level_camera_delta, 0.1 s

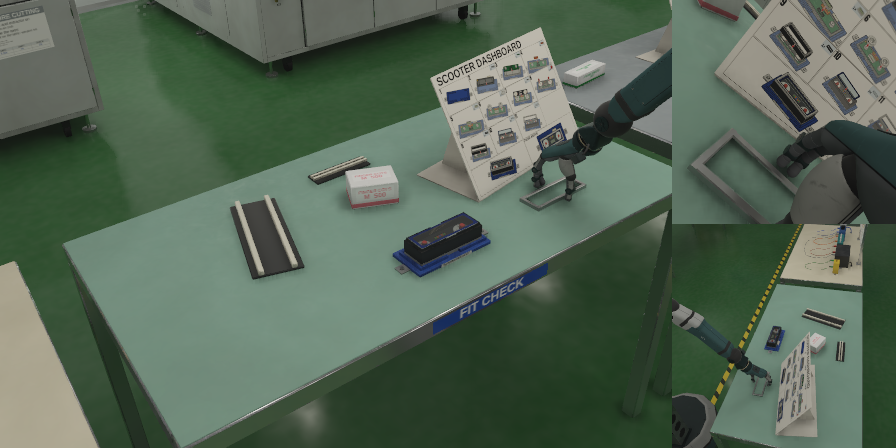R 442 854 1376, 0 100 -1, -57 1 82, 68, tips 15 5 125, 24 89 125, 6 88 125. Base. Camera 871, -4 56 83, 100 7 0

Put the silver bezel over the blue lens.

R500503499500500500501t500500500i500500500m500500500 B500500500
